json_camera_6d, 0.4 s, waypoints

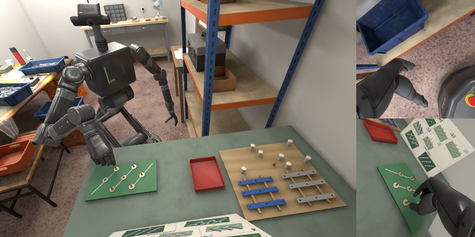R -278 177 674, 6 76 64, 60 48 -64, 8, tips 15 30 124, 15 63 125, 7 44 74, -10 40 66, -21 39 59. L -78 53 1689, -45 79 40, -87 -29 -41, 96, tips 15 12 123, 21 -106 124, 4 -106 125, -13 -107 122, -28 -104 102. Base. Camera 1472, -6 -76 -65
{"right": {"position": [-0.278, 0.177, 0.674], "rotation": [0.797, -0.426, 0.429, 0.601, 0.485, -0.636], "gripper": 0.008, "thumb": [0.015, 0.030, 0.124], "index": [0.015, 0.063, 0.125], "middle": [0.007, 0.044, 0.074], "ring": [-0.010, 0.040, 0.066], "little": [-0.021, 0.039, 0.059]}, "left": {"position": [-0.078, 0.053, 1.689], "rotation": [0.207, 0.535, -0.819, -0.867, -0.287, -0.407], "gripper": 0.096, "thumb": [0.015, 0.012, 0.123], "index": [0.021, -0.106, 0.124], "middle": [0.004, -0.106, 0.125], "ring": [-0.013, -0.107, 0.122], "little": [-0.028, -0.104, 0.102]}, "base": [0.000, 0.000, 0.000]}

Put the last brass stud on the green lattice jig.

{"right": {"position": [-0.177, 0.223, 0.607], "rotation": [0.983, -0.157, 0.090, 0.170, 0.630, -0.758], "gripper": 0.009, "thumb": [0.015, 0.030, 0.124], "index": [0.015, 0.063, 0.125], "middle": [0.007, 0.044, 0.075], "ring": [-0.010, 0.041, 0.065], "little": [-0.021, 0.039, 0.059]}, "left": {"position": [-0.078, 0.053, 1.689], "rotation": [0.207, 0.536, -0.819, -0.867, -0.287, -0.407], "gripper": 0.096, "thumb": [0.015, 0.012, 0.123], "index": [0.021, -0.106, 0.124], "middle": [0.004, -0.106, 0.125], "ring": [-0.013, -0.107, 0.122], "little": [-0.028, -0.104, 0.102]}, "base": [0.000, 0.000, 0.000]}
